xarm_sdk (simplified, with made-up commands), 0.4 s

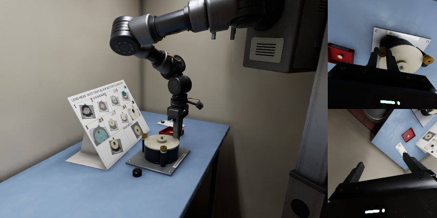R 456 -22 488, 0 0 -100, 0 100 0, 110. L 317 309 92, 0 0 -100, -57 82 0, 23. Base. Camera -454 808 479, 84 -47 -29, -48 -88 2
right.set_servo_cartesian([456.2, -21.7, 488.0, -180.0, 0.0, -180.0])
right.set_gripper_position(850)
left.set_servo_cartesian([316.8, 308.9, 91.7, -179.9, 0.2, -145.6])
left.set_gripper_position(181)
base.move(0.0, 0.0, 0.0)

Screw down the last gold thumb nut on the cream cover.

right.set_servo_cartesian([456.4, -21.8, 488.0, -180.0, 0.0, -179.9])
left.set_servo_cartesian([317.1, 309.0, 91.5, -179.8, 0.2, -147.4])
left.set_gripper_position(265)
base.move(0.1, 0.0, 0.0)
